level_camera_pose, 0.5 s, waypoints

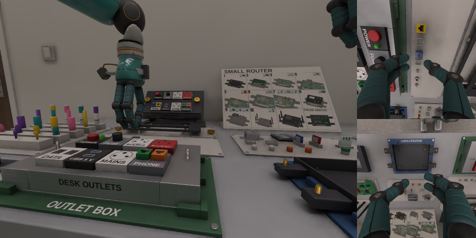R 264 -83 203, 0 100 0, -99 0 11, 30, tips 0 -24 146, 12 23 147, -12 23 147. L -111 62 360, 0 100 -1, 15 1 99, 29, tips 0 24 146, 12 -23 146, -12 -22 146. Base. Camera 132, 0 16 99, 100 0 0
R566479301500600500401500511030t500500500i500500500m500500500 L472515340500600499515501599029t500500500i500500500m500500500 B500500500

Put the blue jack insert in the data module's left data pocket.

R566479301500600500401500511031 L472526342500600500516500599029
